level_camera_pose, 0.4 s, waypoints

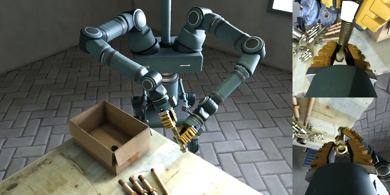R 84 742 885, 40 87 -30, 27 20 94, 28. L 120 813 862, -67 41 -62, -43 47 78, 16. Camera 933, -2 57 82, 100 3 0
R521685471540587470527520594028 L530703466433541438457547578016

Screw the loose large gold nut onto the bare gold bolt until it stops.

R521685471540586470585476546024 L530703465433541438457547577007
